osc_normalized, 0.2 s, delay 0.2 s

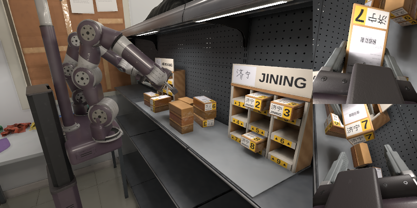R 396 -180 245, 69 64 -33, 56 -19 81, 81. L 439 -50 231, 61 -68 -42, -49 9 -86, 73. Base. Camera -146 -903 423, 53 79 -31, 82 -57 -6

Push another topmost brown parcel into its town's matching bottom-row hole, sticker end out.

[-0.007, 0.011, 0.007, -0.005, -0.007, 0.017, -0.73, 0.000, 0.000, 0.000, 0.000, 0.000, 0.000, -0.49, 0.000, 0.000, 0.000]
